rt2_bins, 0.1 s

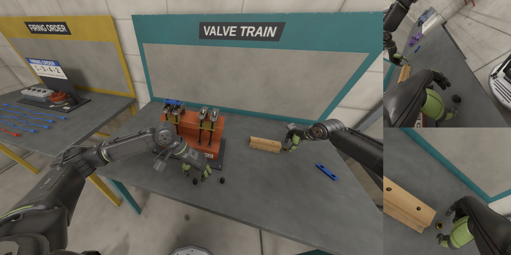R 647 -384 38, -1 0 -100, 100 -9 -1, 30, tips 15 16 124, 16 77 125, 7 44 74, -10 40 66, -21 39 60. L 369 56 59, 0 1 -100, 2 100 1, 47, tips 15 -16 125, 23 -78 126, 7 -78 125, -10 -40 66, -22 -39 59. Base. Camera 107 16 533, 75 16 -64, 20 -98 0

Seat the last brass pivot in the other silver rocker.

0 128 129 128 128 128 128 176 128 128 128 128 128 128 128 128 128 128 128 128 128 128 128 128 128 128 128 128 128 131 128 128 128 128 128 128 128 128 128 128 128 128 128 128 128 128 128 128
